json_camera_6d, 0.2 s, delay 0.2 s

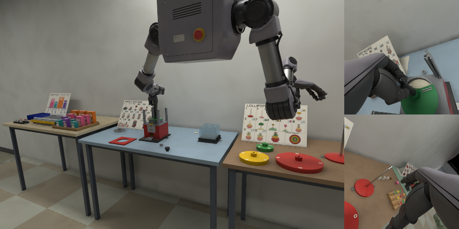R 692 -61 1038, 37 93 -2, 93 -37 9, 96, tips 15 -12 123, 26 105 124, 5 106 125, -16 106 122, -40 102 103. L -138 -43 1699, 2 97 23, 6 23 -97, 13, tips 15 -31 124, 21 -59 125, 5 -59 125, -12 -43 55, -28 -40 51. Base. Camera 524, -4 -98 -20
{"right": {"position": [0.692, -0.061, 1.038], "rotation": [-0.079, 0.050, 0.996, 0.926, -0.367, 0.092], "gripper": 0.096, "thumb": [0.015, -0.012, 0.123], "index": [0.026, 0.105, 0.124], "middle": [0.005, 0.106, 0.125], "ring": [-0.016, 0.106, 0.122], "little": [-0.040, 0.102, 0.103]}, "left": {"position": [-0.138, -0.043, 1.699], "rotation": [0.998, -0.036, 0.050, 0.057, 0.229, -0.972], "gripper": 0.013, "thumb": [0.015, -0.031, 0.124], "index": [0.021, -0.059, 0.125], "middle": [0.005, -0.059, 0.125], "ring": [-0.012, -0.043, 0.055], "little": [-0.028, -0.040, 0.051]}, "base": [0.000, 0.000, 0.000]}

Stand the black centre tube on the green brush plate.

{"right": {"position": [0.692, -0.061, 1.039], "rotation": [-0.080, 0.050, 0.996, 0.926, -0.367, 0.092], "gripper": 0.096, "thumb": [0.015, -0.012, 0.123], "index": [0.026, 0.105, 0.124], "middle": [0.005, 0.106, 0.125], "ring": [-0.016, 0.106, 0.122], "little": [-0.040, 0.102, 0.103]}, "left": {"position": [-0.138, -0.042, 1.699], "rotation": [0.998, -0.035, 0.050, 0.057, 0.229, -0.972], "gripper": 0.015, "thumb": [0.015, -0.030, 0.124], "index": [0.021, -0.060, 0.125], "middle": [0.005, -0.060, 0.125], "ring": [-0.012, -0.043, 0.055], "little": [-0.028, -0.041, 0.051]}, "base": [0.000, 0.000, 0.000]}
